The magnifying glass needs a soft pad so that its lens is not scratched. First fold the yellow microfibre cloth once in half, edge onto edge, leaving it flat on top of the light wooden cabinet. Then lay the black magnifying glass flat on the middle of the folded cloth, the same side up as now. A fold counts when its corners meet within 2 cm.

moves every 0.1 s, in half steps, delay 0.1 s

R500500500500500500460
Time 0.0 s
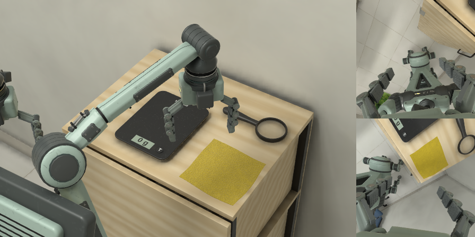C543 R505727476500600500599500517116e440695430 L399736478500600500599500517116e338697422

R501514512500506500460
R502536532500518500460
R501556550500532500500
R501570560500546500460e488526556
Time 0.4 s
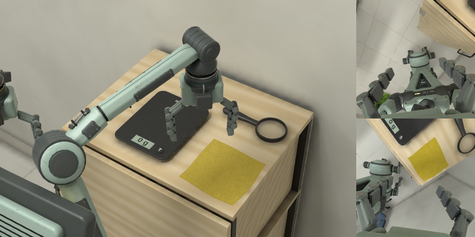C543 R506732481500600500600500507108e439696434 L399736477500600500599500517116e338697422

R501574562500554500460e490530557
R503576560500556500460e490536559
R502576558500554500460e490538559
R502578554502552500461e490540555
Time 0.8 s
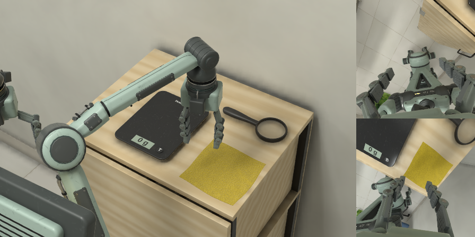C543 R506748495500600499594500467052e437703447 L399736478500600500599500517116e338698422

R501570544502542500500e491534545
R500558532500528500500e494526533
R500536518500514500500
R501514506
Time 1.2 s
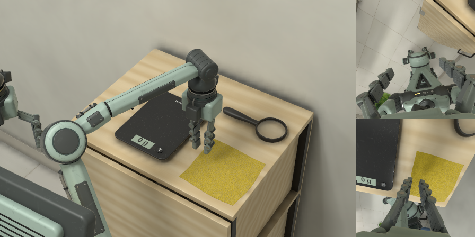C543 R506763503500600499582500442020e436710457 L399736478500600500599500517116e338697422

hold
hold
R500502500
R498516502
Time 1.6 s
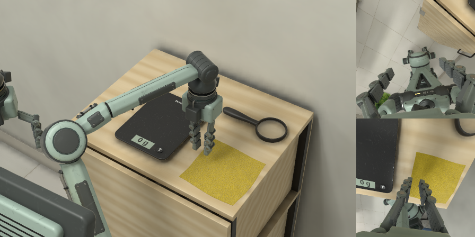C543 R506763504500600500581500442020e435711458 L399736478500600500599500517116e338697422

R498530502500502500500
R498534502
R500530502
R500524500
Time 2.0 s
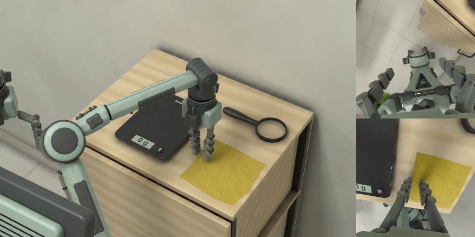C543 R506769504500600500581500441020e434713459 L399736478500600500599500517116e338697422

R500518500
hold
R500508500500500500500
hold
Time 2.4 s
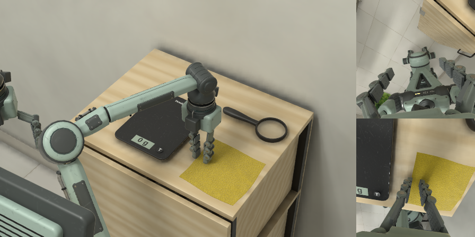C543 R506772504500600500581500441020e433714460 L399736477500600500599500517116e338697422

hold
R500508500500500500490
R500508500500500500490
R500508500498500502490
Re506496497
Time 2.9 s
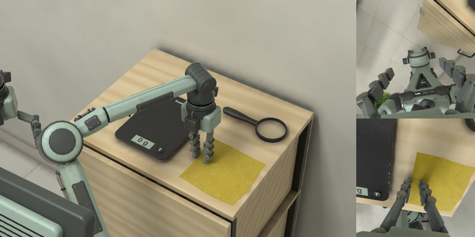C543 R506772504501600500581500441020e433714460 L399736477500600500599500517116e338697422

hold
R500506500500500500494
R500506500500500500495
R500506500500500500495
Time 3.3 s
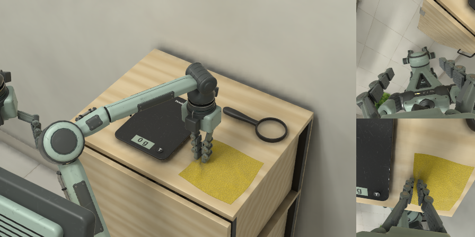C543 R506772504500600500581500442010e434714460 L399736477500600500599500517116e338697422

R500506500500500500495
hold
hold
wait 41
R504490498510500515500
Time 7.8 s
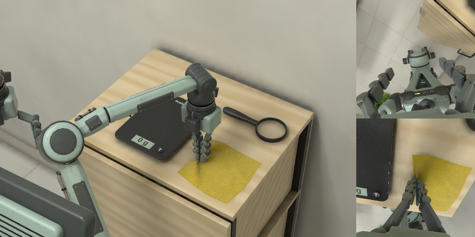C543 R506772504501600500581500442002e433714459 L399736477500600500599500517116e338697422

R509476493521502530500
R517470486526502535500
R520474484526500533500
R524482481524500534500e579458465
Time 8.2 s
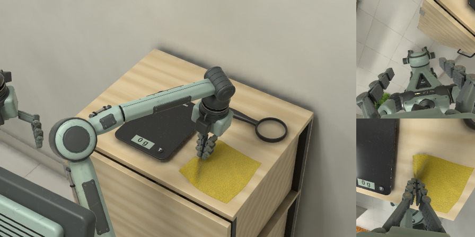C543 R508768503483598513579521442002e443707456 L399736477500600500599500517116e338698422

R530488477524502534500e585462465
R535496472524502534500e589470466
R537500470524500532500e591476468
R539504470519500524500e581486471
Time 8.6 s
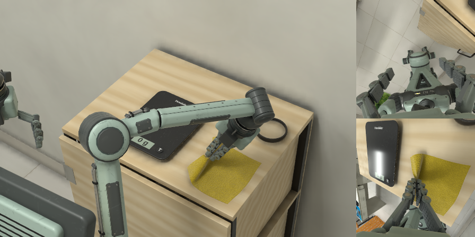C543 R514765498460586530569550448002e461699448 L399736478500600500599500517116e338698422

R541504467512502517500e566492477
R539504468e551498484
R535508472
R530512477500500500500
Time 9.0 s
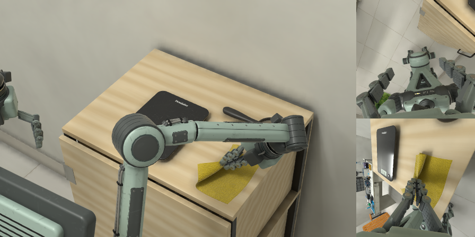C543 R523766490448577539561564454002e476697443 L399736478500600500599500517116e338697422

R522512483
R511508491
hold
hold
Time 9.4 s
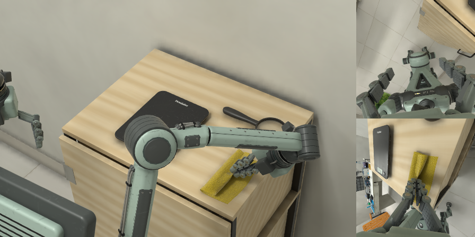C543 R528768487448576539561565454002e481697442 L399736478500600500599500517116e338698422

hold
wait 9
R500500500500500500520
hold
hold
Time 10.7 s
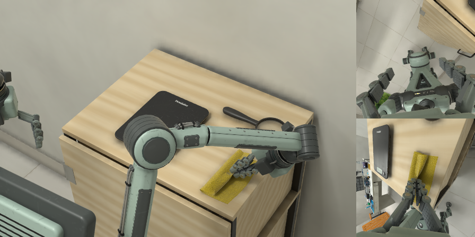C543 R528768487448577539561564454002e480697443 L399736478500600500599500517116e338697422

hold
hold
hold
hold
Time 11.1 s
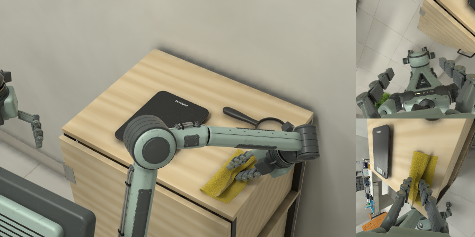C543 R528768487448577539561564454022e480697442 L399736478500600500599500517116e338698422

hold
hold
R513474494502494496516
R528448495505488489500
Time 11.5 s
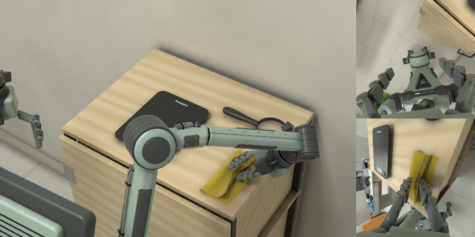C543 R528768486448577538561564454022e480697442 L399736478500600500599500517116e338698422

R530446517508476477500
R523458546510464467500e501502506
R515472561510456463500e499506512
R513482561510454465500e498510518
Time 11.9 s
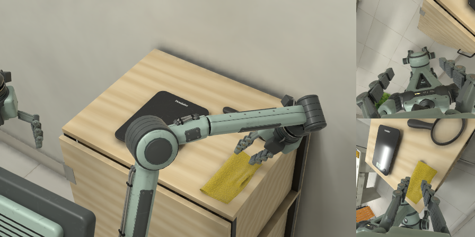C543 R533758491455583534578555469033e481697442 L399736477500600500599500517116e338697422

R510488557508454465500e497512525
R508492555506454467500e495512525
R508496553504452467500e497514526
R510498553505452469500
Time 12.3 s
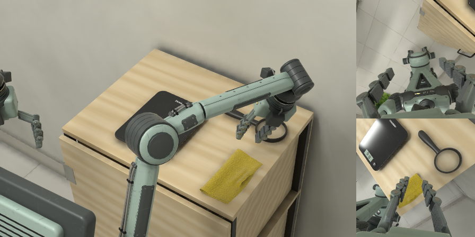C543 R536755503468591524595532503038e481700447 L399736478500600500599500517116e338697422

R508498553503452470500
R508498553499450472500
R508500555497448472500
R511504559497448474500
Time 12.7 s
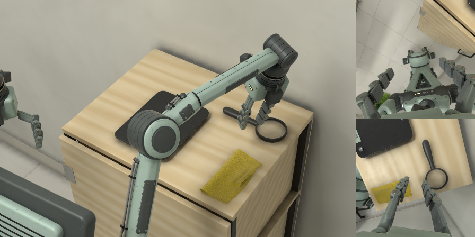C543 R538754517484598514589509544038e481704455 L399736478500600500599500517116e338697422

R511510563495450476500
R511516563493452477500
R510522557492458481500
R509522545494470487500
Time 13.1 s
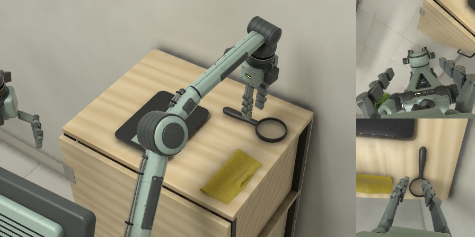C543 R540756530498600505567498575038e485714465 L399736478500600500599500517116e338697422

R505516526497484494500
R501504508
hold
R500498500
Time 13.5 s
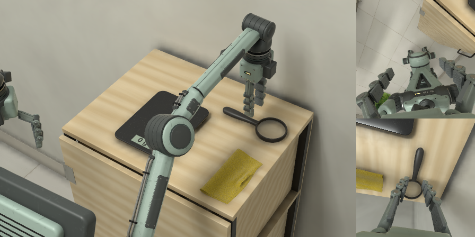C543 R541759535502600502558497581038e488720470 L399736478500600500599500517116e338697422

R500504500
R498520502
R496536504496500502500e498504504
R499544506
